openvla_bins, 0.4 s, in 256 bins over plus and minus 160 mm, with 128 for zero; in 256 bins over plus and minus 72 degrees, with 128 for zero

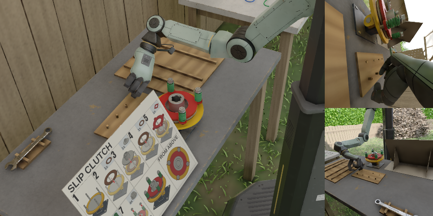R -117 -63 1680, -52 67 53, 3 63 -77, 16, tips 22 32 129, 23 81 131, 8 53 89, -13 48 79. Base. Camera 1149, -6 -72 -69

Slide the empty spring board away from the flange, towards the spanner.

129 143 142 128 128 128 35 128 128 128 128 128 128 128 128 128 128 128 128 128 128 128
